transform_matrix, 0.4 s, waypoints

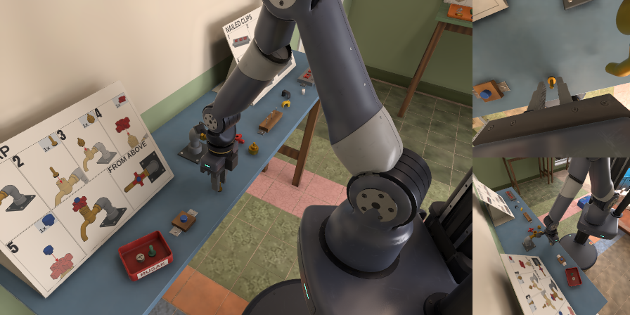R 357 -238 31, 0 0 -100, -50 -86 0, 24. Camera 352 394 686, -4 -75 -66, -100 1 6
matrix: 0.864 -0.504 0.002 0.357 -0.504 -0.864 0.001 -0.238 0.001 -0.002 -1.000 0.031; gripper: 0.024

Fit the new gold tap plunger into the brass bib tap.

matrix: 0.864 -0.504 0.003 0.356 -0.504 -0.864 0.001 -0.238 0.002 -0.003 -1.000 0.030; gripper: 0.000
